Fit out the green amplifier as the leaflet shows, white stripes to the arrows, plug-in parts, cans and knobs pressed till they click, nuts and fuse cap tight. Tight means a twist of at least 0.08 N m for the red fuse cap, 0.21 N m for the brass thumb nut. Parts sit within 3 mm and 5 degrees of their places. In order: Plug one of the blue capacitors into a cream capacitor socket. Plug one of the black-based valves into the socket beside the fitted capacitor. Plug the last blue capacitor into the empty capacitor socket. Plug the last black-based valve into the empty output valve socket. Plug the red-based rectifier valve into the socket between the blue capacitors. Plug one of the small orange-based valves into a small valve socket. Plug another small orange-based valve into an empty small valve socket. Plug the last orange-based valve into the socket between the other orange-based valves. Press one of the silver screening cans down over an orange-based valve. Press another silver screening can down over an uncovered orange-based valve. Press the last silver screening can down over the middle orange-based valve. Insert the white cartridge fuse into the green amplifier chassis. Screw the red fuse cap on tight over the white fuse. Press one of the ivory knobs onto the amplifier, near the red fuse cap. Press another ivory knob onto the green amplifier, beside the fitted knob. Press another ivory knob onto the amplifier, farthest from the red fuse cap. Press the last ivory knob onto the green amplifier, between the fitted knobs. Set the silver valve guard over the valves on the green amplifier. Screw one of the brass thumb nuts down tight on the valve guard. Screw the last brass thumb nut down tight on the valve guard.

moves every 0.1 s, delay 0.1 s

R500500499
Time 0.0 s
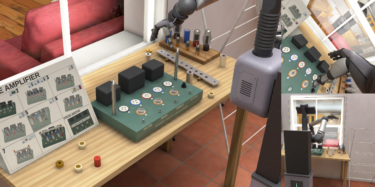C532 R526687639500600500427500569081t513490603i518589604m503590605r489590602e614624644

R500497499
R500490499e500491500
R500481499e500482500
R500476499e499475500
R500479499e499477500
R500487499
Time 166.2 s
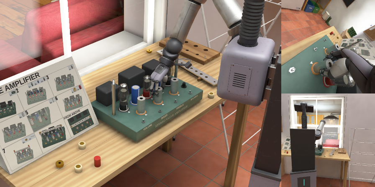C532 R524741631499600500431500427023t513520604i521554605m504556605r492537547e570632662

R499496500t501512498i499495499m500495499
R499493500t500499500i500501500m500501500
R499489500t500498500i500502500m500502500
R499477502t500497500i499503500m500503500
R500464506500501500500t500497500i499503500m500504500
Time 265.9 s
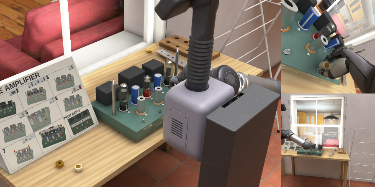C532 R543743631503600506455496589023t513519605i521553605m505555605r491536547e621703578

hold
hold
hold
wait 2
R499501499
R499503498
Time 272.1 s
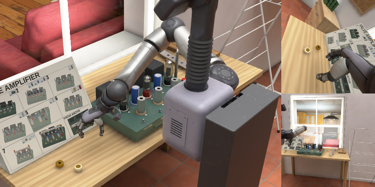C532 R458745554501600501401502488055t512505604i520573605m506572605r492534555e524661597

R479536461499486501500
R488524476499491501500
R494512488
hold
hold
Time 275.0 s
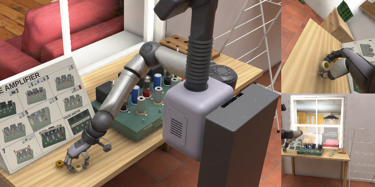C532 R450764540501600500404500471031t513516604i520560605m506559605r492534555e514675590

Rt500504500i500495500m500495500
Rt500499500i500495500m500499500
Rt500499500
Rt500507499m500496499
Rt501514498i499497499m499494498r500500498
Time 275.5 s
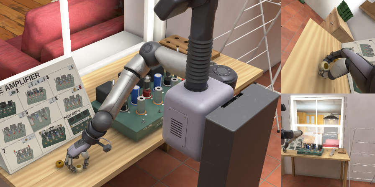C532 R450764540501600500404500471026t512517605i521554606m506556606r492534555e514675590

Rt501511498i499498499m500496498
Rt501510498i499496498m500495498r500500497
Rt501510498
R500498500500501501500r500500498
R500496502500502501500i499495499r500500498
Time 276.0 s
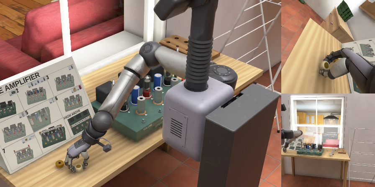C532 R450764540501600500404500471024t512519605i520555605m506556605r492534552e514675590

R499488508500507501500r500500498
R497476517500513500500e509489509
R495464528501521500500r500500498
R494454537500528500500
R494451539500531500500
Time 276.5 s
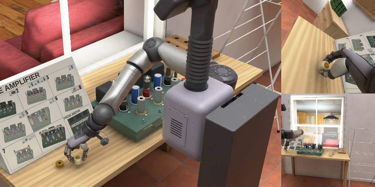C532 R449754548500600500400500492024t512519605i520555605m506556605r492534549e518669594

R494452537500529500500t501511498r500501499
R495461528500523500500m499494498r500501499
R497473518500515500500r500501499e508486503
R498484509500508500500t501511497r500501499
Ri499494498m500494498
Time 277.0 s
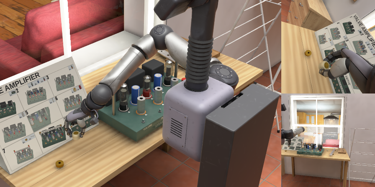C532 R447740559499600499402500522023t513520605i520555605m505555605r492535548e523661596

hold
R500499500
hold
hold
B500498501
B499493505
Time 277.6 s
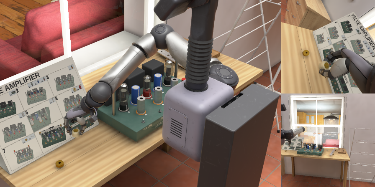C532 R447739560500600500403500523023t513519604i520555605m505555605r492535547e523660596

B498485511
B496477517
B495469522
B495462527
B494455532
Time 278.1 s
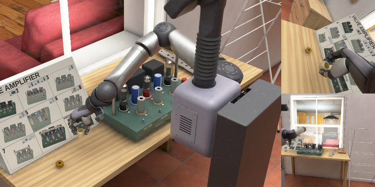C532 R452739561500600500402500517023t513519604i520555605m505555605r492535547e526660600

B493449537
B493443541
B493438544
B492434547
B491431550
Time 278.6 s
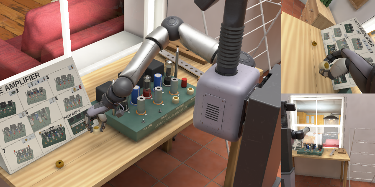C532 R468739566500600500400500501023t513519604i520555605m505555605r492535547e535660618

B491428552
B492427553
B492426553
B492426553
B491427552
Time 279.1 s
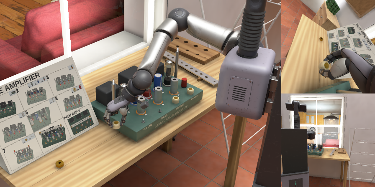C532 R486739575500600500402500482023t513519604i520555605m505555605r492535547e542660638

B492429551
B492432549
Rt500511498r500501499 B492435547
B492440543
B493445539
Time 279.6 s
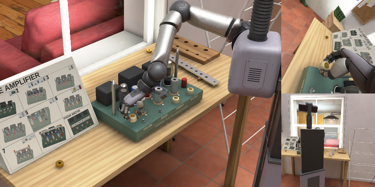C532 R500739586500600499406500465023t512519604i520554605m505555605r492536547e544660658

B494452535
B495458531
B495465526
B496472520
B497480514
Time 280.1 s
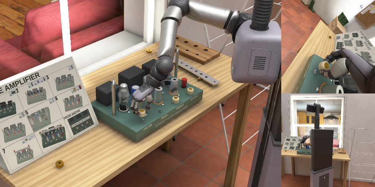C532 R507739594500600499410500456023t512519604i520554605m505555605r492536546e544660670

B498488508
R500500498501500500500
hold
hold
hold
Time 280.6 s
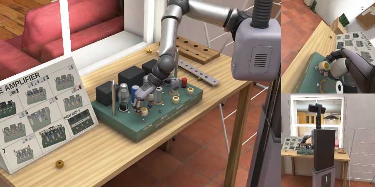C532 R508739595500600500411500454023t512519604i520554605m505555605r492536546e543660672

hold
R501502500
R501506499
R500509497500501500500
R500509497
